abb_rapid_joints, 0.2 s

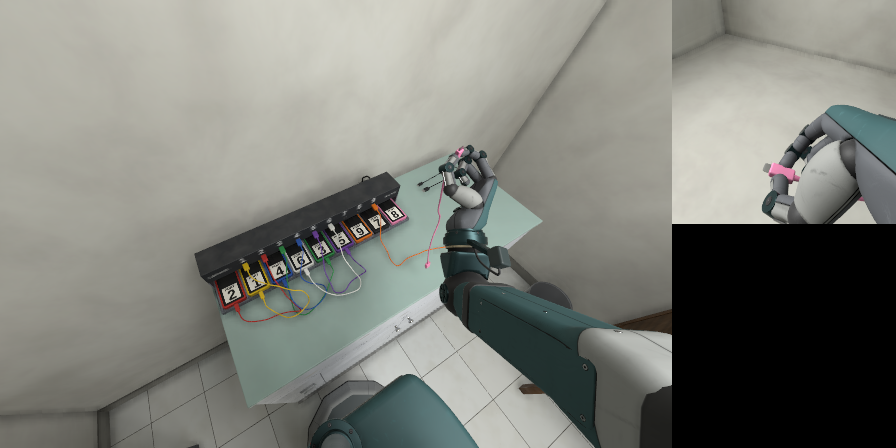R joints -56 5 140 -80 111, 313 431 514, -12 84 53, 99 14 0, 2, tips 18 34 106, 19 57 108, 6 46 62. Torso joints 863. Base. Head 60 55. Camera -25 236 784, 29 50 -82, 87 -50 0
MoveAbsJ [-56.5,4.8,140.2,-80.1,110.6], vmax, fine, tool0;
g_MoveTo 1.7;
Set_thumb [18.3,34.4,106.1];
Set_index [18.7,56.7,107.9];
Set_middle [6.5,45.5,61.7];
Set_torso [863.1];
Set_base [0.0,0.0,0.0];
Set_head [59.9,55.0];

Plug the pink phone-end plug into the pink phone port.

MoveAbsJ [-56.4,4.9,140.2,-80.1,110.7], vmax, fine, tool0;
g_MoveTo 0.0;
Set_thumb [19.2,43.7,101.2];
Set_index [20.6,46.8,102.0];
Set_middle [6.5,45.5,62.1];
Set_base [-59.0,0.0,0.1];
